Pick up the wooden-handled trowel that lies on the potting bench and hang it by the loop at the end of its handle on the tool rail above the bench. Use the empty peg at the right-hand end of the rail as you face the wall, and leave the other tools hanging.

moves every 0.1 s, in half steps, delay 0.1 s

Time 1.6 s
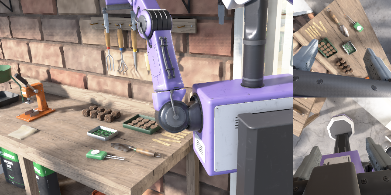C520 R586542577500600500599500514094e638528526 L474542574500600500401500486094e506529509

hold
L496512505
L492530511497500498500
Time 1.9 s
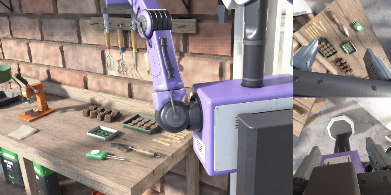C520 R586542577500600500599500514094e638528526 L474542575500600500401500486094e506529509

L486562522495496494500
L482596534492492491500
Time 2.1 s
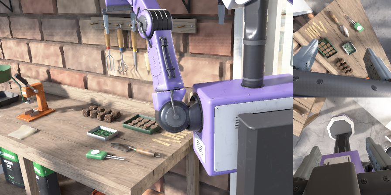C520 R586542577500600500599500514094e638528526 L473546576501600499401501486094e506529510

L483626540491486488500
L487642538490478490500
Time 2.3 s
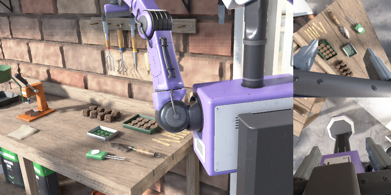C520 R586542577500600500599500514094e638528526 L472554579504600496402503482094e506530512

L495650531489474492500e524514532
L503650522486470492500e526516536
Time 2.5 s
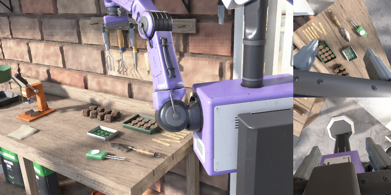C520 R586542577500600500599500514094e638528526 L471566582507600494403505476094e507531514

L515652513484468491500e526520539
L521650508482468491472e523522539
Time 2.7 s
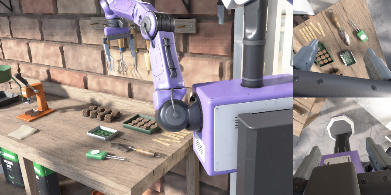C520 R586542577500600500599500514094e638528526 L472578583510599490406506468094e509533517

L528652503482468491500e526524539
L532650496482470494500
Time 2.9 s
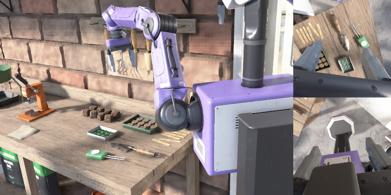C520 R586542577500600500599500514094e638528526 L474589584513598486409507459066e511534520

L536650492484470495500
L541648488485470497500
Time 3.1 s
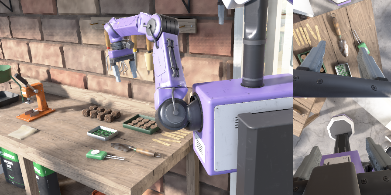C520 R586542577500600500599500514094e638528526 L476601583516597483412506452066e513536523

L543648485487468498500
L546648484488468499500e534534538
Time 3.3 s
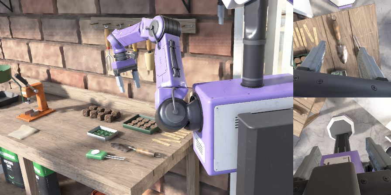C520 R586542577500600500599500514094e638528526 L479613582519596480417505445066e515538526

L545648483492470501500e522532534
L546648482493470502500e515530531
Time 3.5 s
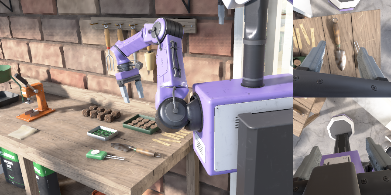C520 R586542577500600500599500514094e638528526 L483624581520596479422503438066e518541529

L544648480496470502500e504528528
L543646479498470503500e493528530
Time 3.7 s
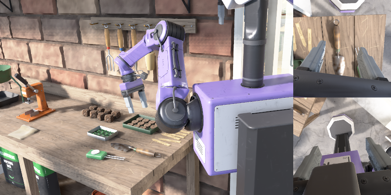C520 R586542577500600500599500514094e638528526 L486636580521595479427501432066e518543531

L540646480499472504500e494534532
L537646483501476506500e497542538
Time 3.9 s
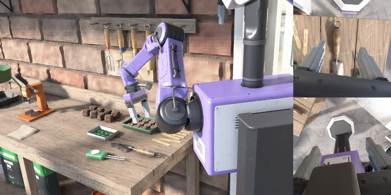C520 R586542577500600500599500514094e638528526 L490647578522595480433501426066e517546534

L531630485504482505500e503544537
L523602489504490505500
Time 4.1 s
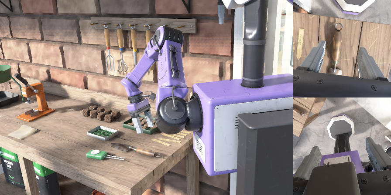C520 R586542577500600500599500514094e638528526 L492658577522596482437500422066e517549537

L513568492504494505500
hold
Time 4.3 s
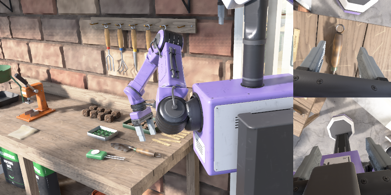C520 R586542577500600500599500514094e638528526 L494665576521596483439500421066e518552539

hold
hold
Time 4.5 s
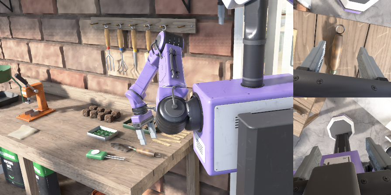C520 R586542577500600500599500514094e638528526 L494667576520597484439500421066e518553539

hold
L502504501
L501518506
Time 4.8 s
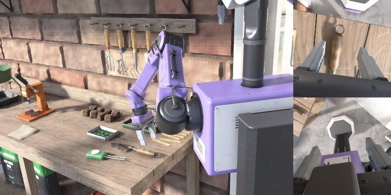C520 R586542577500600500599500514094e638528526 L494667576520597484439500421066e518553539

L503538510
L501562513
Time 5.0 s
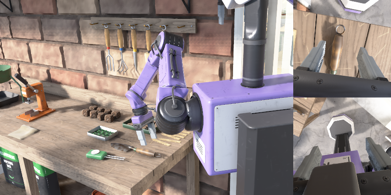C520 R586542577500600500599500514094e638528526 L494668576520597484439500421066e518554540

L499580514501498498500
L499584512
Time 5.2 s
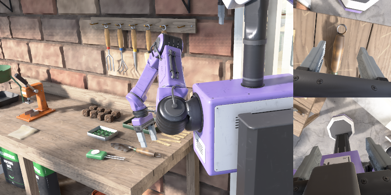C520 R586542577500600500599500514094e638528526 L494673577520597484439500421066e516558543

R500500500 L497576508
L498558503
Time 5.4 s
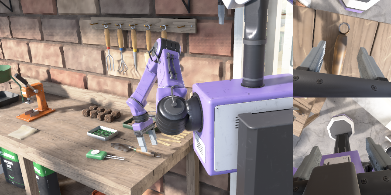C520 R586542577500600500599500514094e638528526 L494680578521596484440500420066e514563545

L499540502e498530513
L500522500
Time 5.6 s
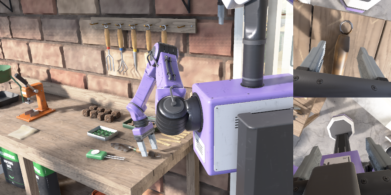C520 R586542577500600500599500514094e638528526 L494684579521596484440500420066e513565547

hold
hold
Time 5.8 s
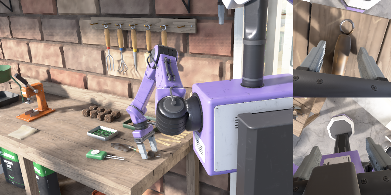C520 R586542577500600500599500514094e638528526 L494686579521596484440500420066e514566547

L500502500500500500460
L500500500500500500460
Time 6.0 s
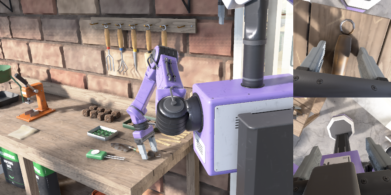C520 R586542577500600500599500514094e638528526 L494686579521596485440500420066e514567547

L500500500500500500460
L500500500500500500466
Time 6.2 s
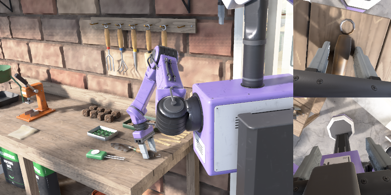C520 R586542577500600500599500514094e638528526 L494687579521596484440500420029e514567547

hold
hold
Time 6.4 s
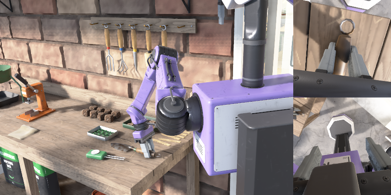C520 R586542577500600500599500514094e638528526 L494687579521596484440500420029e514567547

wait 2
L500478500
L502454501
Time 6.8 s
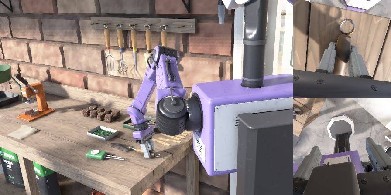C520 R586542577500600500599500514094e638528526 L494687579521596484440500420029e514566547

L505414506501498496500
L510382510502492491500
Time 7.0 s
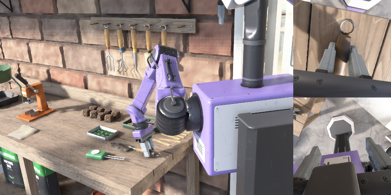C520 R586542577500600500599500514094e638528526 L494683579522596484440500420029e514563545

L520360517504482478500e485418449
L528352523505474466500e464418444
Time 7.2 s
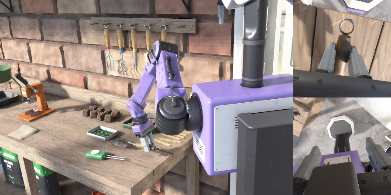C520 R586542577500600500599500514094e638528526 L495674580524596485442502419029e514556542

L535350530507464453500e442426440
L540350537507460446500e427434437
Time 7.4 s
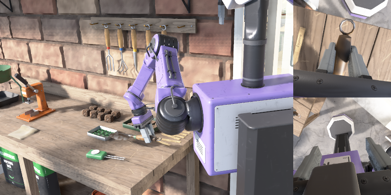C520 R586542577500600500599500514094e638528526 L497663581533594489448508415029e511550537

L542352544509456440500e421446435
L546352549511456438500
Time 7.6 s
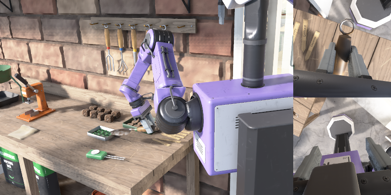C520 R586542577500600500599500514094e638528526 L500651584547588495460517410029e505545532

L548352553509454437500
L549350556509454437500
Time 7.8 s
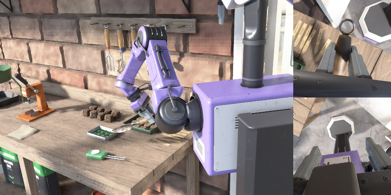C520 R586542577500600500599500514094e638528526 L503640588561579504474524407029e499542527

L551352559509454437500e438474439
L548352563511456438500e447478444
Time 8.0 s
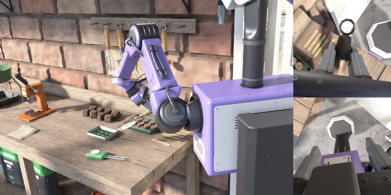C520 R586542577500600500599500514094e638528526 L507629592572568514490529405029e494540522

L550356564511456438500e456482448
L549356566511456438500e460486450
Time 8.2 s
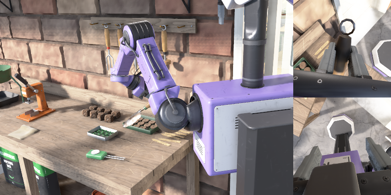C520 R586542577500600500599500514094e638528526 L511618597580555524507532405029e490538518

L549358566509456437500e464488454
L546360566508456439500e469490458
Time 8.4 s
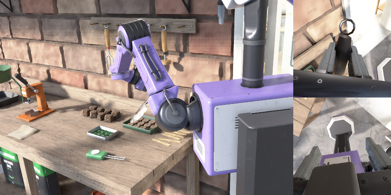C520 R586542577500600500599500514094e638528526 L515607602584541535523532408029e487537515

L543362564508456439500e474492461
L540366564508456439500e479494465
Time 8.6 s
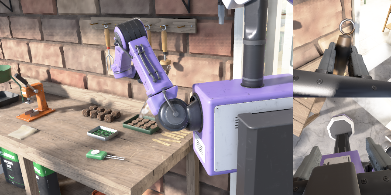C520 R586542577500600500599500514094e638528526 L519596607585526546538528412029e485537512

L537368562508456439500e481496469
L535372558508456439500e485496474
